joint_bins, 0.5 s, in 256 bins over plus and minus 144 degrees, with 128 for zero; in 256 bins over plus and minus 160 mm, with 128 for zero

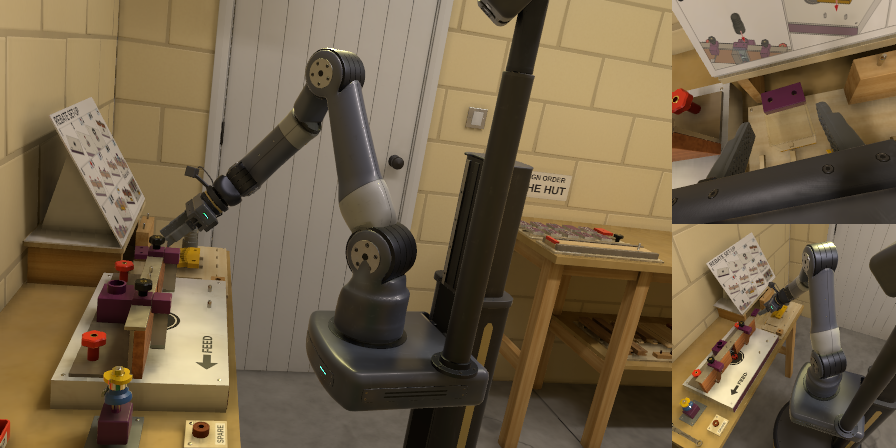R joints 53 33 103 75 36 67, 453 -315 99, 73 -2 -68, -3 -100 0, 70. Torso joints 485. Base. Camera 540 1042 542, -33 -91 -26, -94 30 15

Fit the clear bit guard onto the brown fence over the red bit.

127 130 127 130 127 126 163 128 128 128 128
